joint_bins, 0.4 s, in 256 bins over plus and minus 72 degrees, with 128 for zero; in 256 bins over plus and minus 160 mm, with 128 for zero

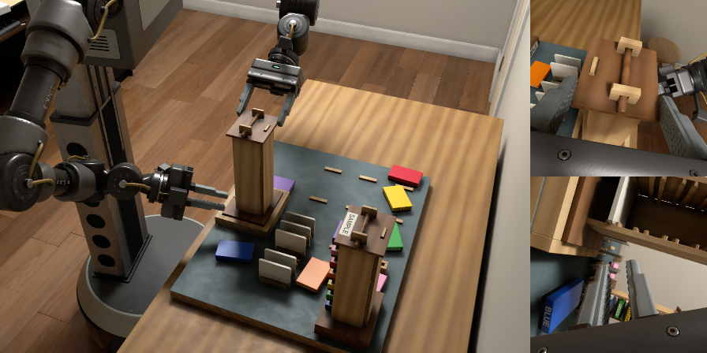R joints -4 68 -77 128 63 -12 97, 371 -354 924, 94 20 -28, 16 47 87, 17. L joints 87 -1 -101 89 -18 8 -98, 439 -251 1089, -17 -87 -47, -98 19 0, 81. Torso joints 816. Base. Camera 653 -1228 1756, -16 75 -64, 98 20 0

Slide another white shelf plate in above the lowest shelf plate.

146 138 136 129 101 87 108 40 128 128 128 128 128 128 128 165 128 128 128 128
